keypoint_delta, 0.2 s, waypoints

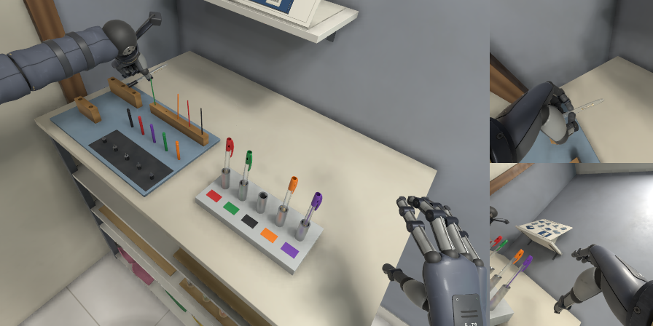R 257 373 216, -6 43 90, -3 -90 43, 96, tips 15 -12 123, 21 106 124, 4 106 125, -13 107 122, -28 104 102. L -252 478 780, 32 92 24, 67 -3 -75, 0, tips 17 -36 107, 19 -53 108, 6 -44 64, -10 -42 58, -22 -41 52. Base. Camera 553, 6 72 69, 100 -8 0

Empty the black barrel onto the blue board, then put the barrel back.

R500500500t500500500i500500500m500500500r500500500l500500500 L469506476552459536546461543t501496498i500504498r500501500l501500500 B500500500
